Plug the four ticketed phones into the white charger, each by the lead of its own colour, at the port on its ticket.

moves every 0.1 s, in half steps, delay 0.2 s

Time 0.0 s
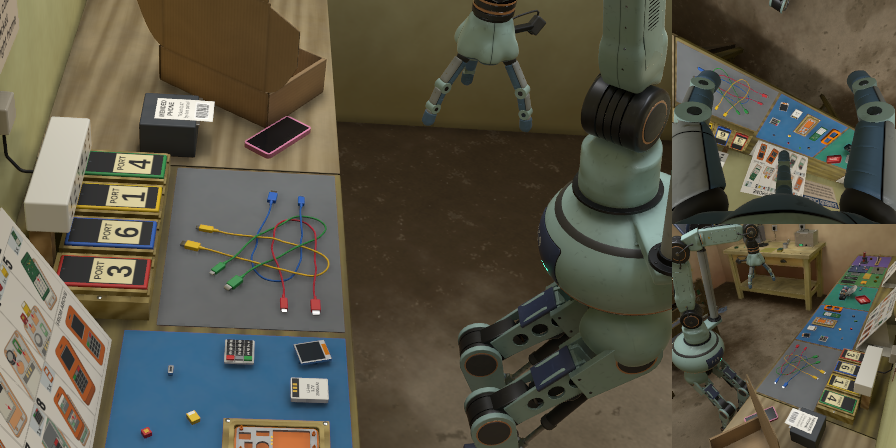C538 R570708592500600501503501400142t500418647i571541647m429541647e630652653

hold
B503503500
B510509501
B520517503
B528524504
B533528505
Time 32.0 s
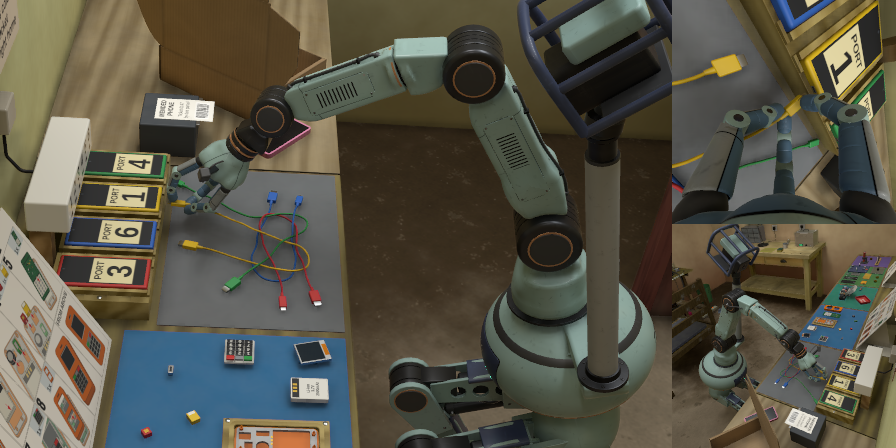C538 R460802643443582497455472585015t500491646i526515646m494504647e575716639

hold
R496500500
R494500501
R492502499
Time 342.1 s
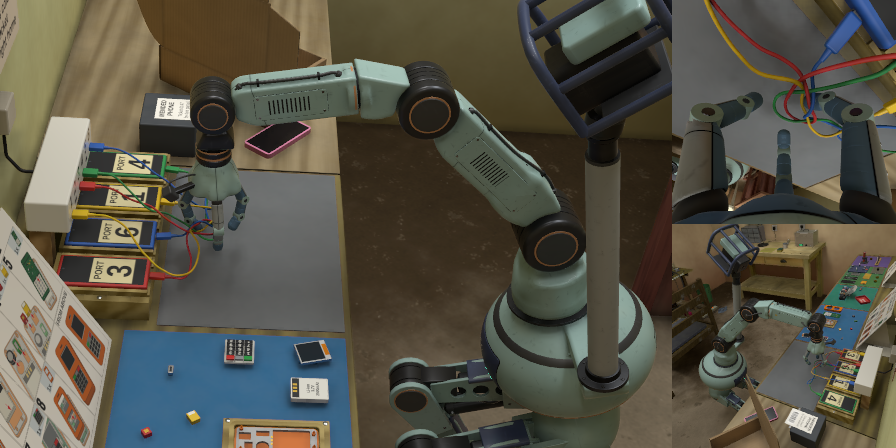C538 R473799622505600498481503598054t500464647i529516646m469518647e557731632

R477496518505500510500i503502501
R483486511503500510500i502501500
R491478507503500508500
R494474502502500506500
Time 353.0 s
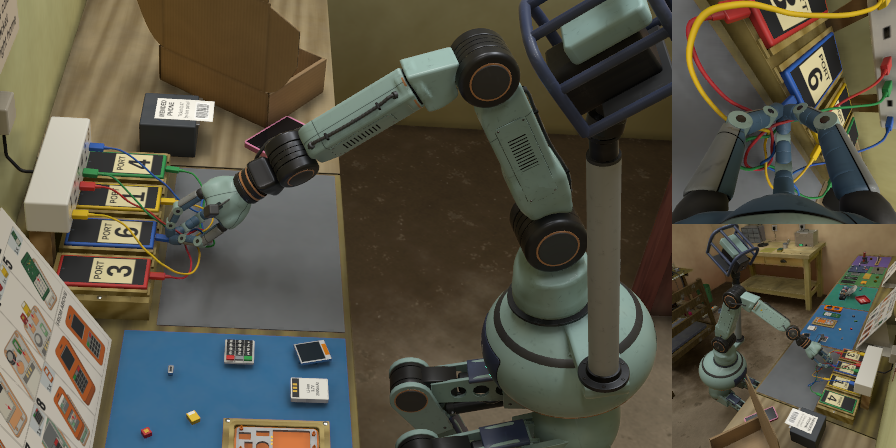C538 R457799617424565492459462583000t500492647i505503646m492504647e578715633

R482500500
R480500500
R480502500
hold
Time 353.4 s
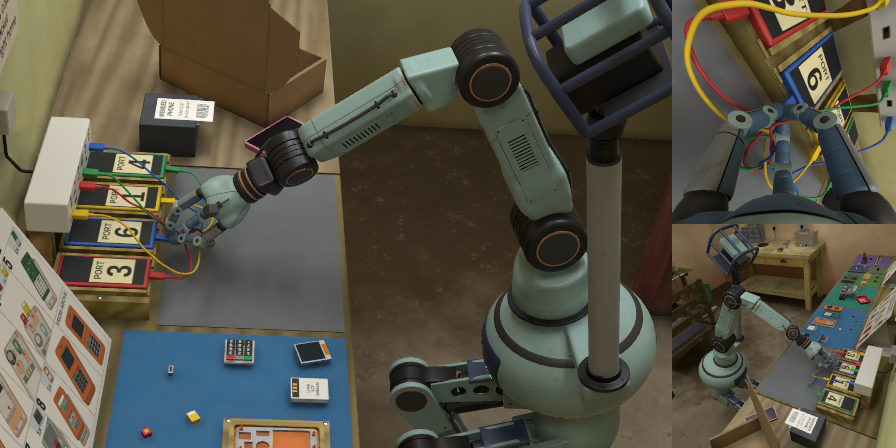C538 R457799617424565492459462583000t500491647i505503646m491503647e578715633

hold
hold
R480502500
R478502500
hold
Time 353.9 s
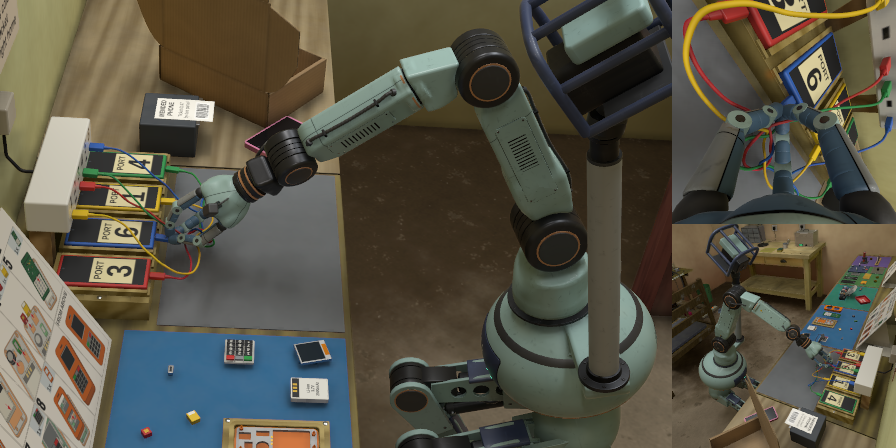C538 R457799617424565492459462583000t500491647i505503646m491502647e578715633

R476502500
hold
hold
R482502500t500507496i495497497m509498496
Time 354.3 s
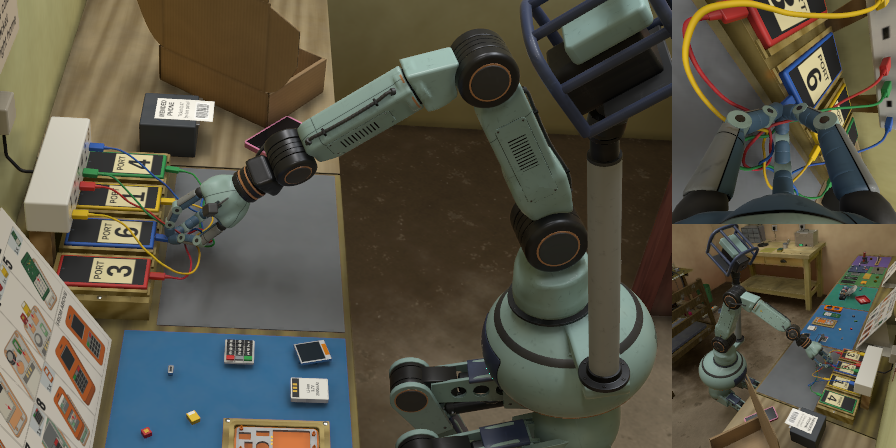C538 R457799617424565492458462583000t500491647i505503646m491502647e578715633

R486504499t500502498i500500499m504501498
R492504501t500494499i508505500m496505499
R496504502t500490500i512507501m492507500
R498502502t500489500m491508501
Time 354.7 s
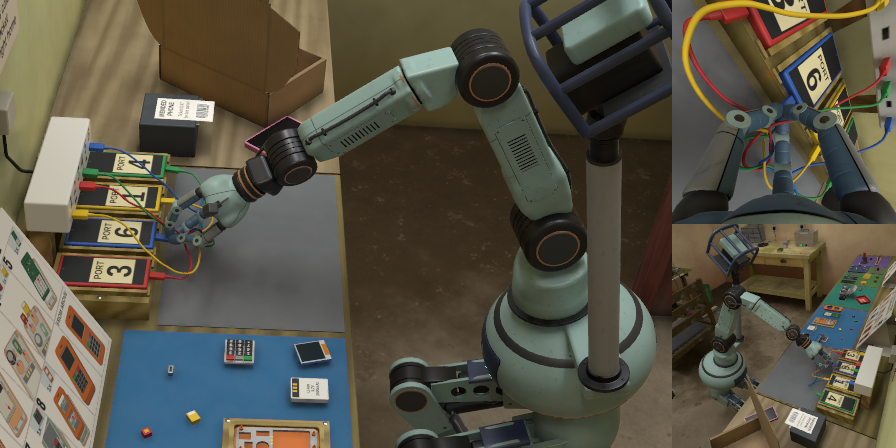C538 R457799617424565492458462583000t500491647i505503646m491502646e578715633

R500500502t500490501m492507501
R502498502t500497500m494505501
Rm495503501
Rt500502500
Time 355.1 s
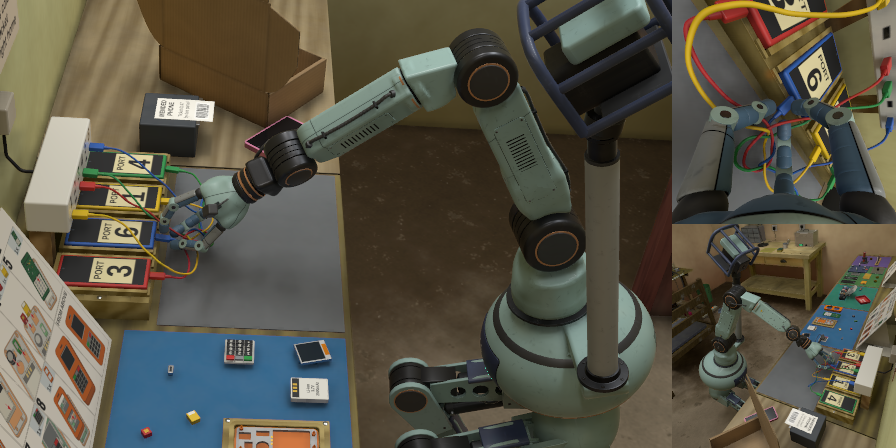C538 R456799617424564491459462583022t500480646i516509646m484510646e578715633

hold
Rm498500501
Rm499499501
R500500500500500502500
Rm499499501
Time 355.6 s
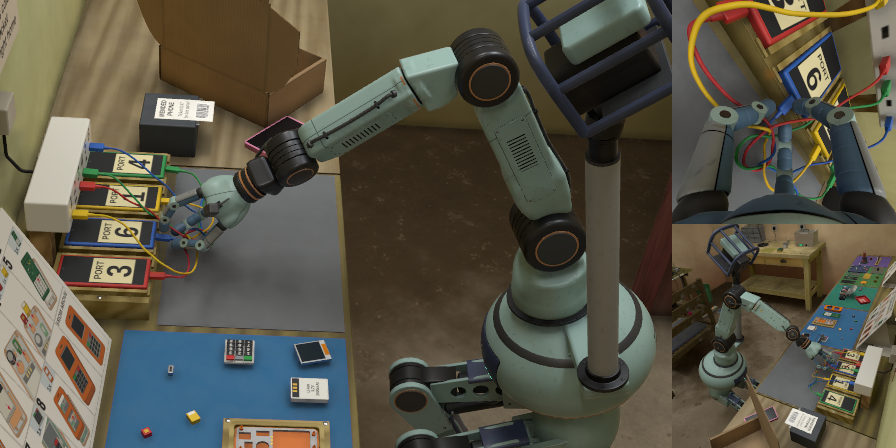C538 R457799617424564491459462583025t500480646i517510647m481512646e578714634

Rt500504500i496497500m503497500
R502502498500502502500m504497500
Rt500504500i495497500m505497500
Rt500504500i495498500m504497500
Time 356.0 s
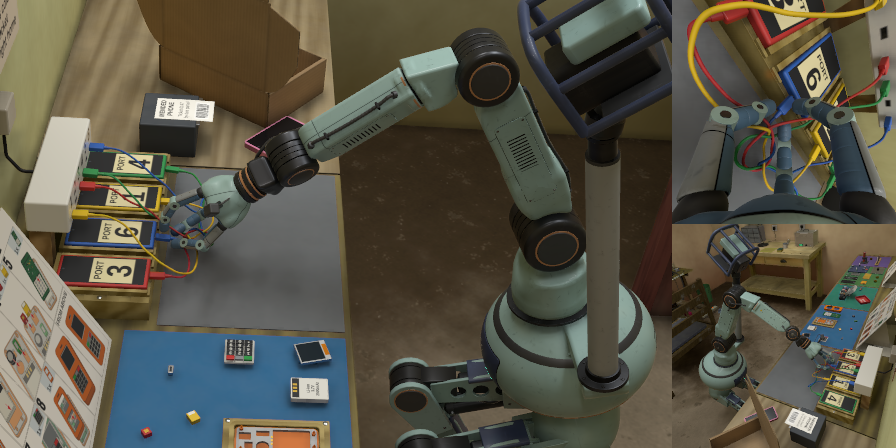C538 R457799617423564491459462583022t500482646i516509647m482511647e578714634

Rt500504500i495498500m505497500
Rt500504500i495497500m505497500
Rt500504501i495497500m505497500
Rt500505500i495497499m505496499
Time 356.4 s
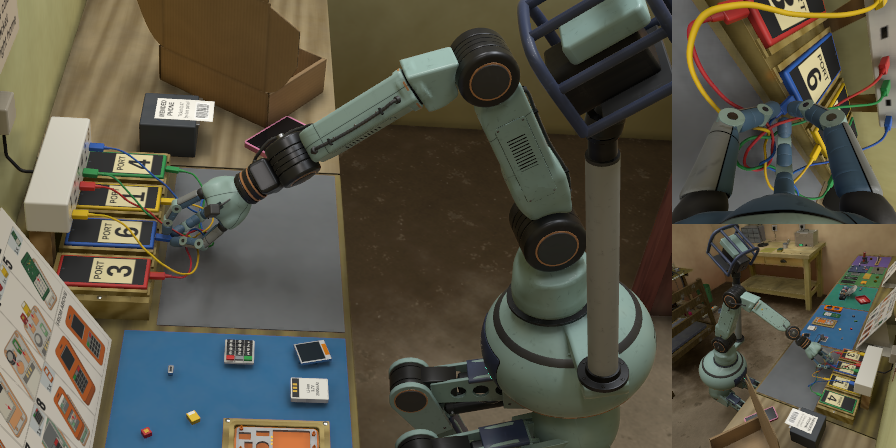C538 R457799617423563491459462583010t500487646i510506647m488507647e578714633

Rt500500499i494497499m501499499
Rt500499499i494497499
Ri494496499
Rt500503499i496498497m505497498
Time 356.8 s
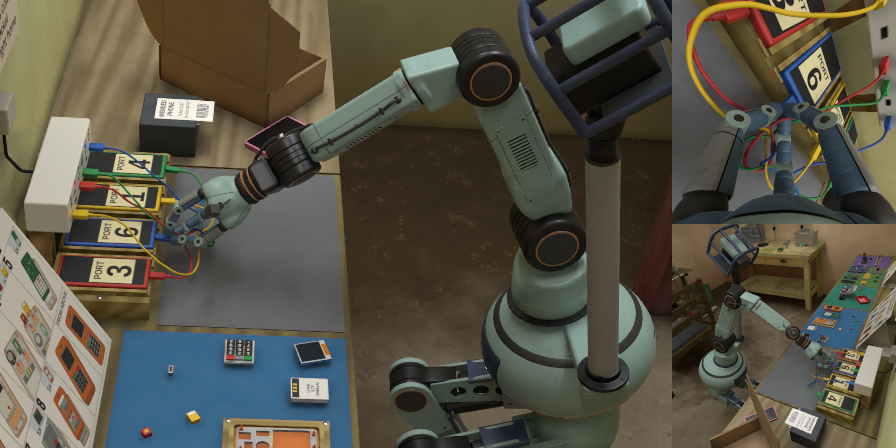C538 R457799617423564491459462583003t500490647i507504648m491505648e579714633

Rt500506498i494497495m508495496
Rt500505498i495498496m506496497
Rt500502499i499500498m503498498
Rt500497500i505503500m498501500
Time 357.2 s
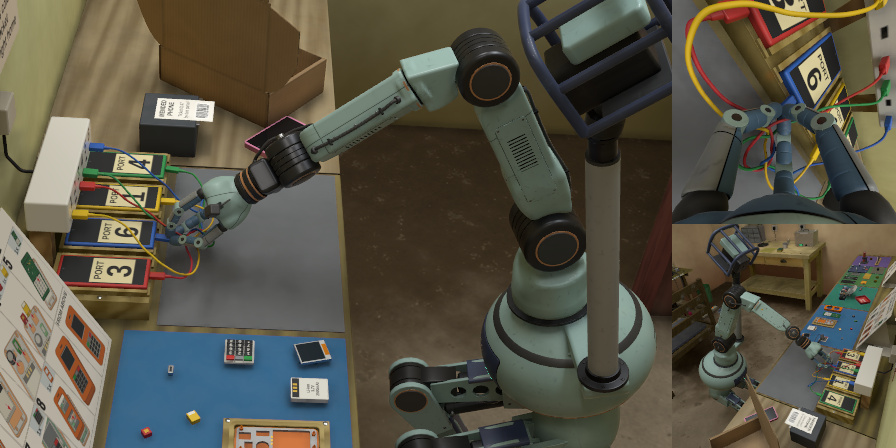C538 R457799617423564491459462583000t500490646i504502647m491505647e578714633

Rt500495500i509505500m495503500
Rt500495500i509506500m495503500
Ri506504500m495503500
Rm496502500
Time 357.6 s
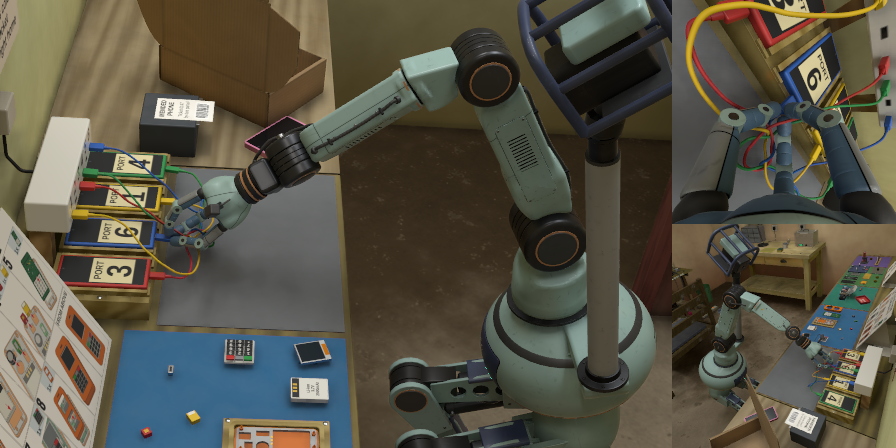C538 R457799617423563491459462583009t500486646i510505646m489507646e579714633

hold
Rm497500501
R502502500
R506504501
R506506501
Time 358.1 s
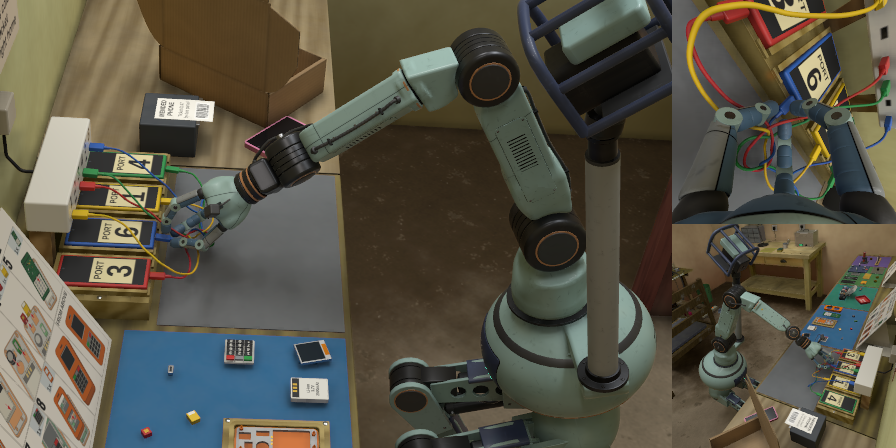C538 R457799617423563491459462583016t500484646i514508646m486509646e578714633

R506506501
R504504500m499498500
hold
Rm498497501
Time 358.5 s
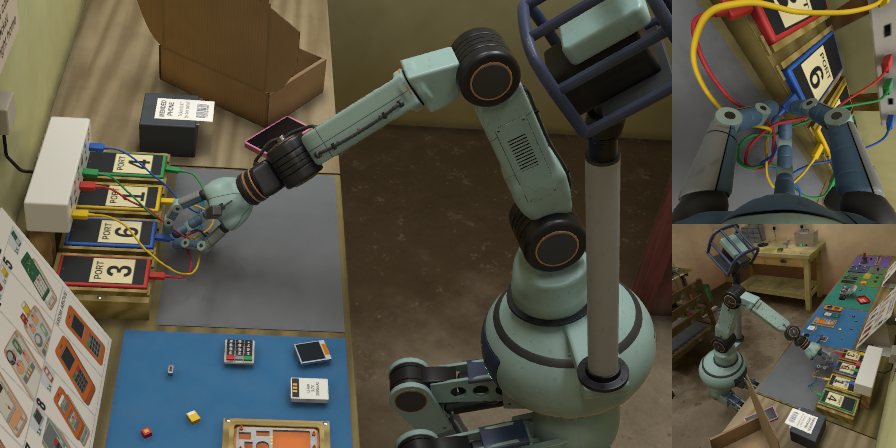C538 R458800617423564491459462583017t500484646i514508646m486510646e579714634

Rt500505500i497498500m502495500
Rm503496500
Rt500505500i497498500m503496500
Rt500505500i496498500m503496500
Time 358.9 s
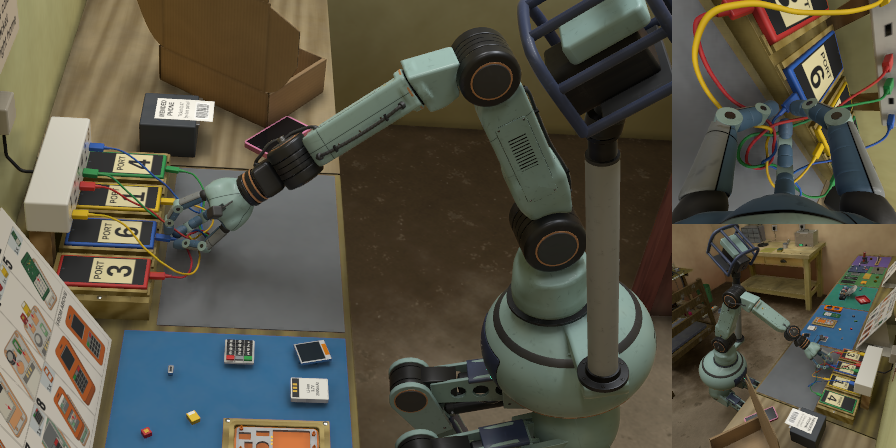C538 R458800617423564492459462583015t500485647i514508646m488509647e579714634

Rt500505500m503496500
Ri496498501m504496500
Rt500500499i496498500m500498499
Ri496497500m499498499
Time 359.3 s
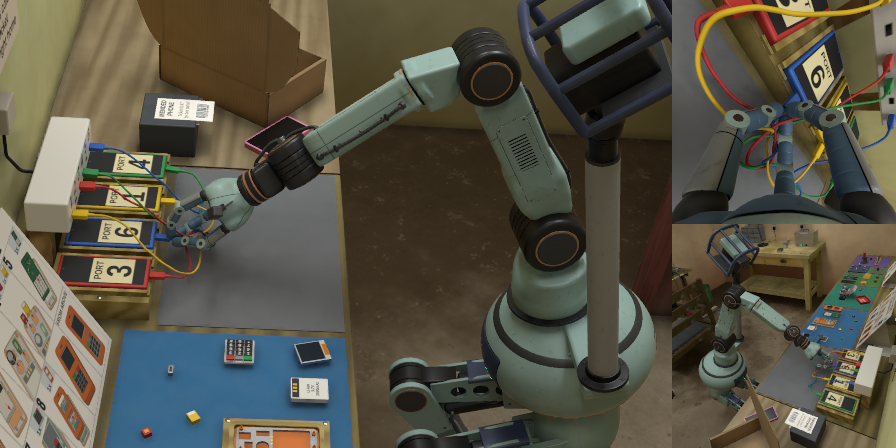C538 R458800617423564492459462583005t500490647i509505646m492507647e579714634

Ri495497499
Rt500503499i498499499m502497499
Rt500507497i494497495m507494496
Rt500506498i495498496m506495497
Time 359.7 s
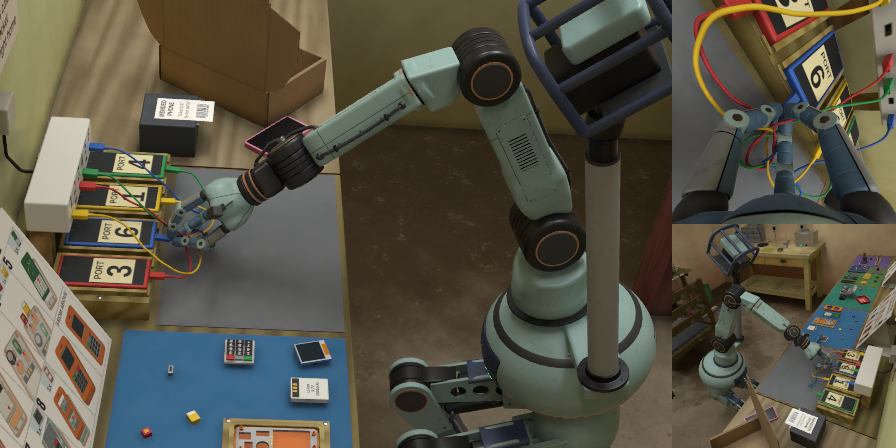C538 R458800617423564492459462583002t500490647i506503647m492506647e579714634

hold
Rt500504498i495498498m505496497
Rt500505497i494497497m506495496
hold
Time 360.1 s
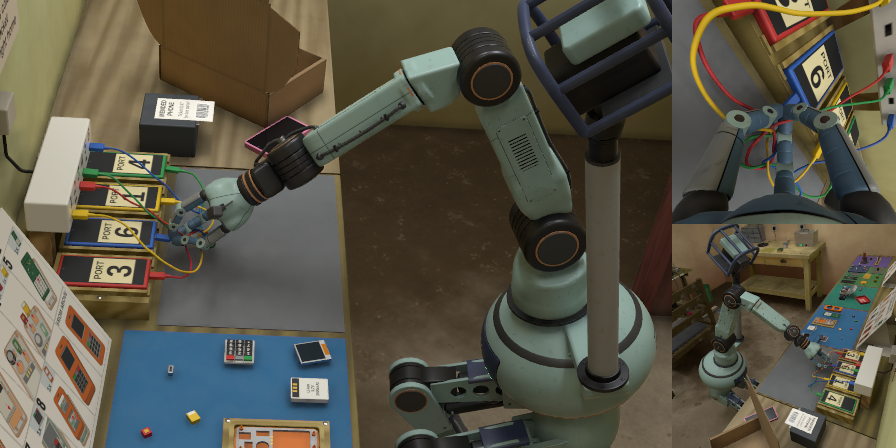C538 R458800617423564492459462583000t500492646i505503646m494505646e579714634

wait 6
Rt500501499i498499498m502497498
Rt500495500i505503500m496501500
Rt500492501i509506501m491503501
Rt500492501i508505501m491503501
Rm492503501
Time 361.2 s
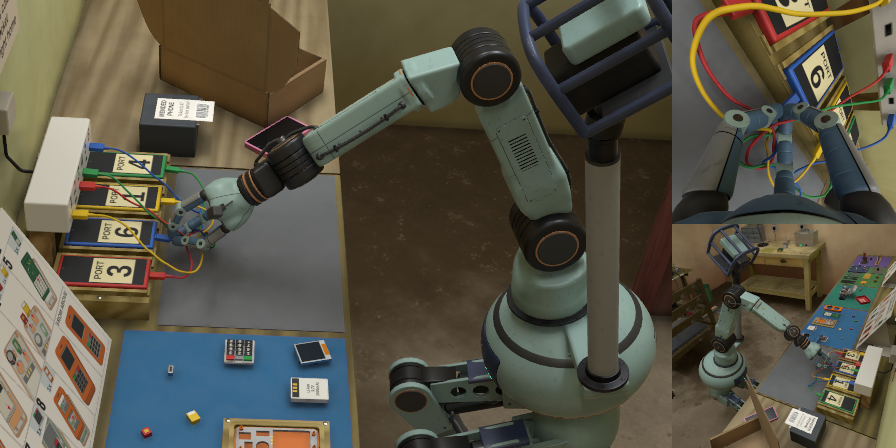C538 R458800617423564492459462583001t500491646i507503646m493506646e579714634

Rt500498500m493502501
Ri501501500m494501501
Rm495500501
hold
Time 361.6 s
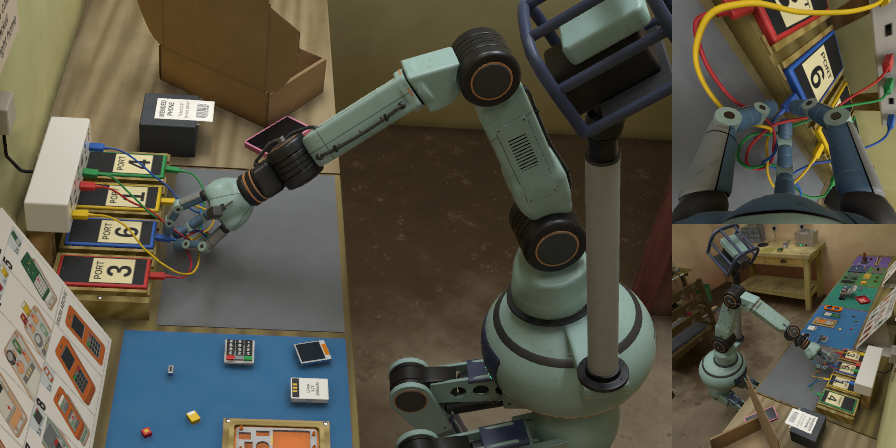C538 R458800617423564492459462583018t500483647i514508647m486510646e579714634

R500502500m496498501
R500504500
R500506500
R498506500m497497500
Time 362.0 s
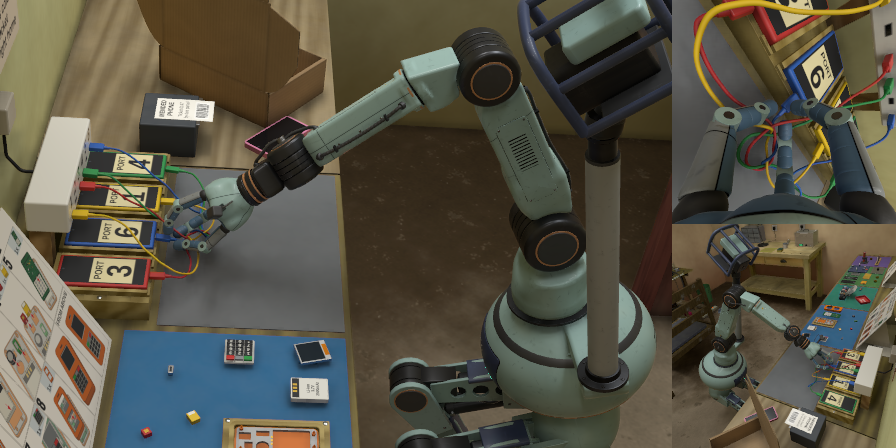C538 R458800617423564492459462583019t500483647i515509647m485510647e579714634

R498506498
hold
Rm497497501
hold
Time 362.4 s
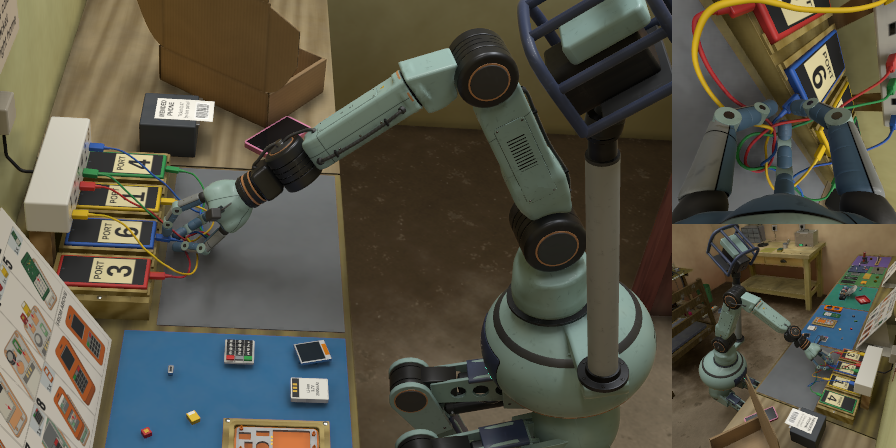C538 R458801617423564492459462583019t500483647i515509647m485510646e578715633

Rt500505500i496497500m502497500
Rm504497500
Rt500505500i496497500m504497500
Rt500506500i499500500m503496500
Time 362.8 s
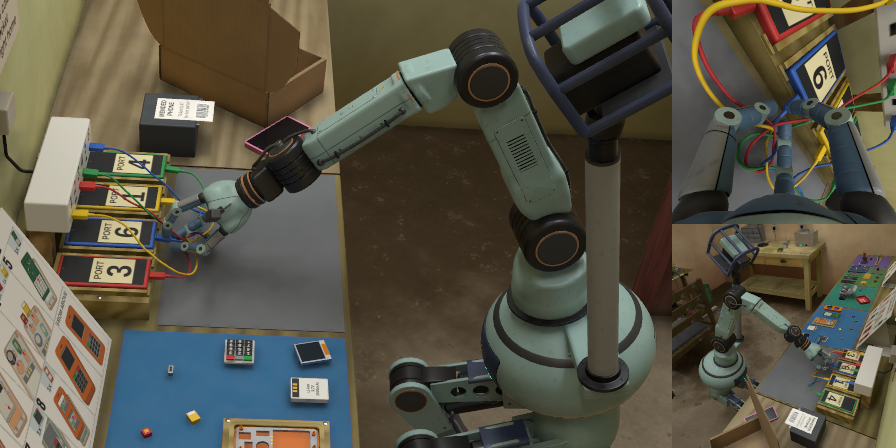C538 R458801617423564492459462583017t500484647i514508647m486509647e578715633

Rm504496500
Rt500502500m504496500
Rt500500499m504496500
Rt500505498i496498498m503496498
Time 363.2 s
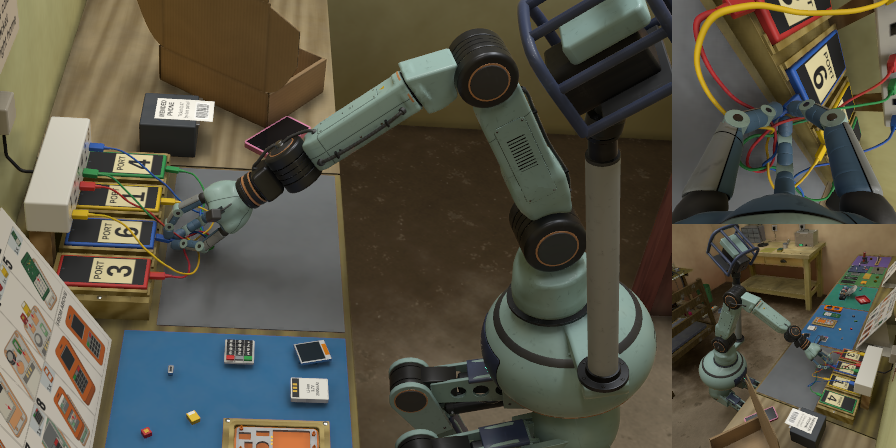C538 R458801617423564492459462583008t500490647i512507647m491507647e578715633

Rt500509496i492495496m506494495
Rt500512495i488493494m510492493
Rt500508496i493495496m506495495
Rt500507497
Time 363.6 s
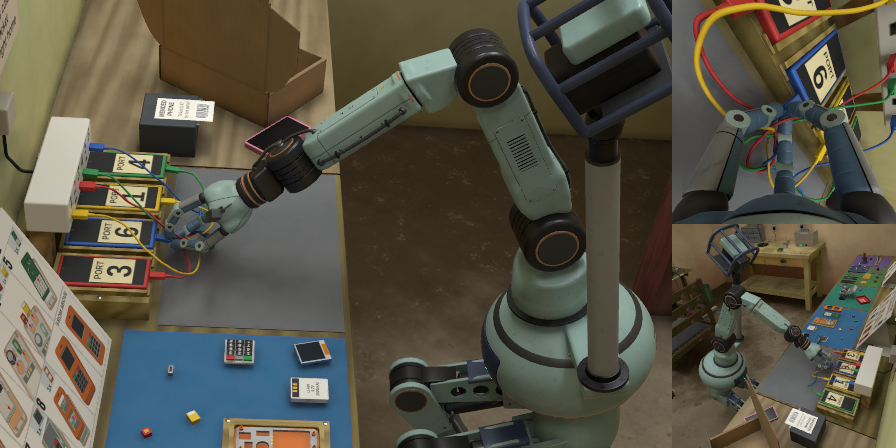C538 R458801617423564492459462583005t500491647i510506646m492506647e578715633

hold
hold
Ri495497498
hold
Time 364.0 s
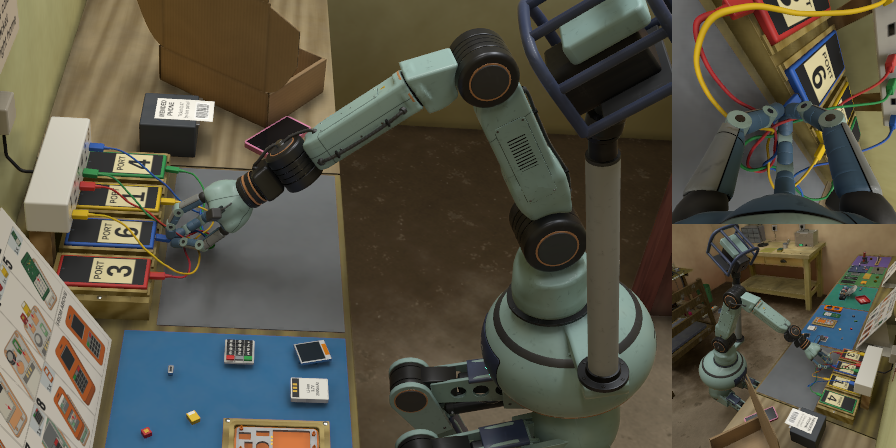C538 R458801617423563492459462583003t500491647i508505645m493506646e578714633

hold
R500504500500500502500
R500502500
R498498500
R498496500
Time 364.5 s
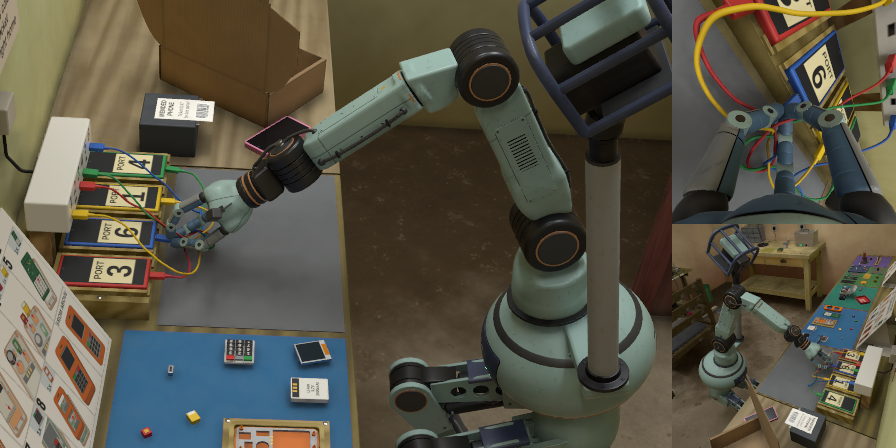C538 R458801617423563492459462583002t500491647i508505645m493506646e578714633

R496496498
R494498499
R494498499t500508496i495497497m507494496
Rt500509495i494497496m508493495
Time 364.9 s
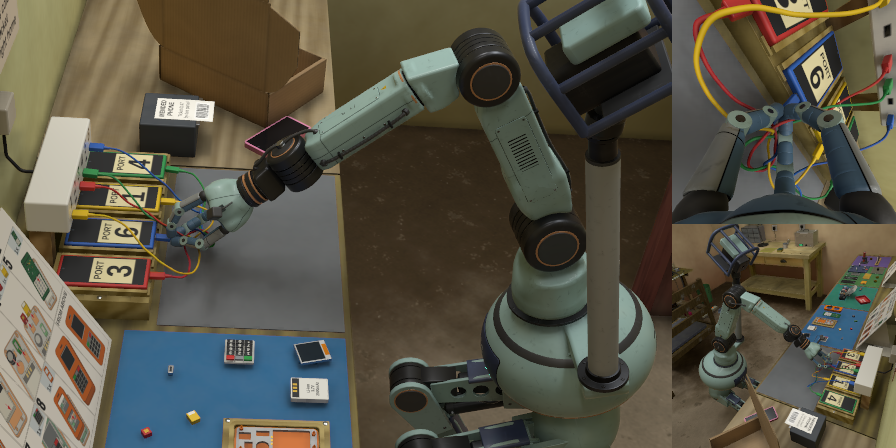C538 R458800617423563492460461583001t500492647i507504645m493506646e579714633

Rt500510495i493496496m510493495
hold
Rt500506497i498499499m506495497
R494500501
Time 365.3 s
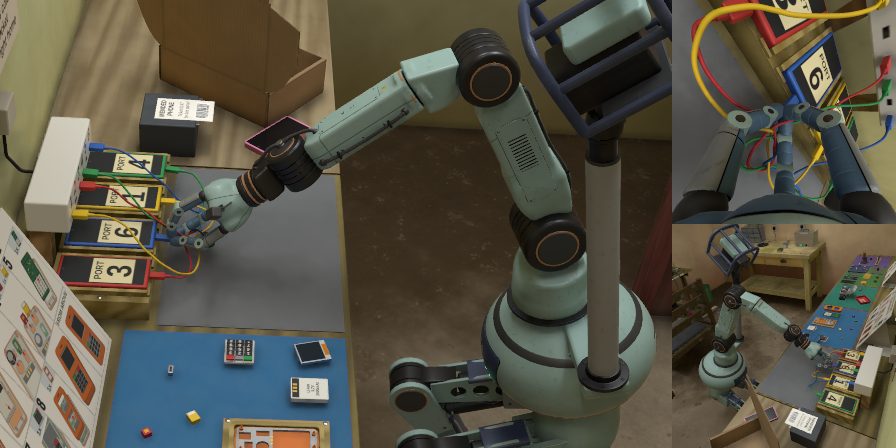C538 R458800617423563492460461583000t500492647i506503644m493506646e578714633

R490500501i498499499
R488500499
R488498499t500509496i497498498m508495496
R488498499t500508496i498499499m507496496
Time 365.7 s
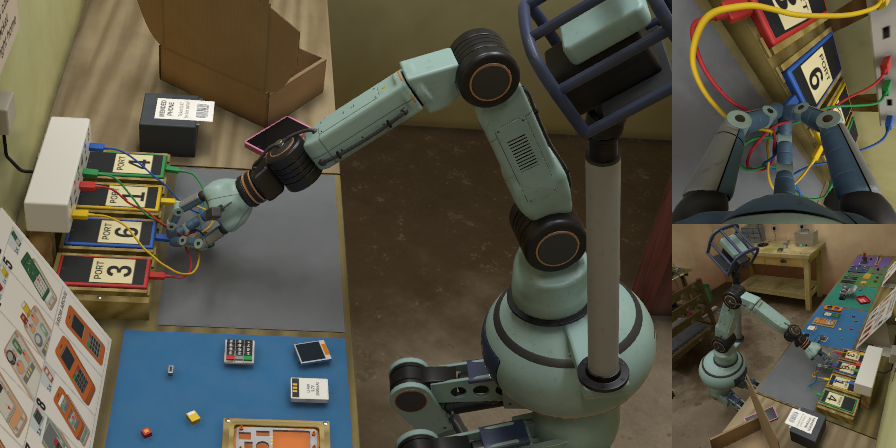C538 R457800617423563492460461583000t500491647i505503644m493505646e578714633

hold
R488500499
hold
hold
